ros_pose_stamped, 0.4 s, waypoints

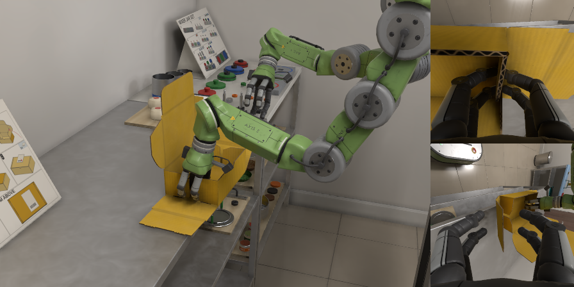R 481 -245 156, 3 70 -71, 3 71 71, 60, tips 18 -38 147, 18 38 147, -18 38 146, -18 -38 147. L 561 120 17, 22 -1 -98, 5 100 0, 0, tips 18 0 142, 18 -13 142, -18 -8 143, -18 6 143. Base. Camera 114 1332 720, 28 -88 -39, -95 -31 3
right_pose: {position: {x: 0.4812, y: -0.2446, z: 0.1565}, orientation: {x: 0.021, y: 0.924, z: 0.382, w: 0.008}}
right_gripper: {position: 0.0600}
right_thumb: {thumb_x: 0.0181, thumb_y: -0.0381, thumb_z: 0.1467}
right_index: {index_x: 0.0184, index_y: 0.0379, index_z: 0.1466}
right_middle: {middle_x: -0.0184, middle_y: 0.0376, middle_z: 0.1463}
right_ring: {ring_x: -0.0184, ring_y: -0.0377, ring_z: 0.1467}
left_pose: {position: {x: 0.5610, y: 0.1202, z: 0.0173}, orientation: {x: 0.026, y: 0.993, z: -0.003, w: 0.111}}
left_gripper: {position: 0.0000}
left_thumb: {thumb_x: 0.0179, thumb_y: -0.0001, thumb_z: 0.1415}
left_index: {index_x: 0.0184, index_y: -0.0133, index_z: 0.1418}
left_middle: {middle_x: -0.0184, middle_y: -0.0076, middle_z: 0.1432}
left_ring: {ring_x: -0.0184, ring_y: 0.0064, ring_z: 0.1429}
base: {forward: 0.0000, left: 0.0000, turn_left: 0.000}

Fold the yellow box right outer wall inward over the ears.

right_pose: {position: {x: 0.5312, y: -0.2483, z: 0.0720}, orientation: {x: 0.021, y: 0.883, z: 0.469, w: 0.012}}
right_gripper: {position: 0.0617}
right_thumb: {thumb_x: 0.0181, thumb_y: -0.0388, thumb_z: 0.1468}
right_index: {index_x: 0.0184, index_y: 0.0392, index_z: 0.1466}
right_middle: {middle_x: -0.0184, middle_y: 0.0387, middle_z: 0.1463}
right_ring: {ring_x: -0.0184, ring_y: -0.0389, ring_z: 0.1467}
left_pose: {position: {x: 0.5601, y: 0.1201, z: 0.0023}, orientation: {x: 0.021, y: 0.994, z: -0.003, w: 0.111}}
left_thumb: {thumb_x: 0.0183, thumb_y: -0.0029, thumb_z: 0.1410}
left_index: {index_x: 0.0184, index_y: -0.0055, index_z: 0.1407}
left_middle: {middle_x: -0.0184, middle_y: 0.0052, middle_z: 0.1378}
left_ring: {ring_x: -0.0184, ring_y: -0.0069, ring_z: 0.1362}
base: {forward: -0.0004, left: 0.0001, turn_left: 0.000}
